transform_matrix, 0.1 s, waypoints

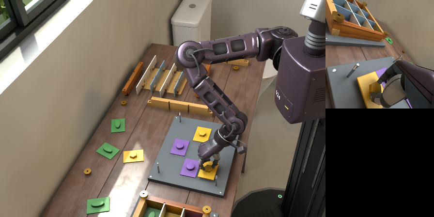R 367 15 44, 0 1 -100, 100 0 0, 11, tips 13 23 104, 12 55 105, 5 38 53, -8 35 47, -18 35 43. Base. Camera 615 807 1076, -10 -74 -67, -98 20 -7
matrix: 0.003 1.000 -0.001 0.367 1.000 -0.003 0.006 0.015 0.006 -0.001 -1.000 0.044; gripper: 0.011; thumb: 0.013 0.023 0.104; index: 0.012 0.055 0.105; middle: 0.005 0.038 0.053; ring: -0.008 0.035 0.047; little: -0.018 0.035 0.043
base: 0.000 0.000 0.000

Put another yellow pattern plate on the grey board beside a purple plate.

matrix: 0.003 1.000 -0.001 0.368 1.000 -0.003 0.006 0.015 0.006 -0.001 -1.000 0.037; gripper: 0.000; thumb: 0.014 0.033 0.101; index: 0.014 0.044 0.102; middle: 0.005 0.037 0.054; ring: -0.008 0.034 0.048
